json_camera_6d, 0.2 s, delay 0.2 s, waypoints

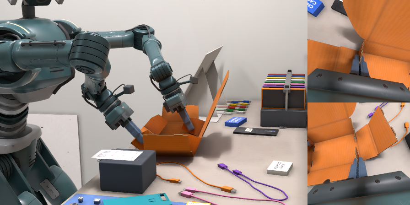R -35 108 1445, 69 72 2, -17 19 -97, 2. L 123 80 1631, 47 88 9, -17 19 -97, 2. Base. Camera 432, -3 -98 -19
{"right": {"position": [-0.035, 0.108, 1.445], "rotation": [0.705, -0.663, -0.250, -0.168, 0.187, -0.968], "gripper": 0.002}, "left": {"position": [0.123, 0.080, 1.631], "rotation": [0.867, -0.441, -0.234, -0.166, 0.187, -0.968], "gripper": 0.002}, "base": [0.000, 0.000, 0.000]}

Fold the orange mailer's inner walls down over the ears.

{"right": {"position": [-0.014, 0.113, 1.441], "rotation": [0.924, -0.315, -0.215, -0.170, 0.164, -0.972], "gripper": 0.000}, "left": {"position": [0.123, 0.082, 1.631], "rotation": [0.869, -0.437, -0.232, -0.166, 0.185, -0.969], "gripper": 0.000}, "base": [0.000, -0.001, 0.000]}
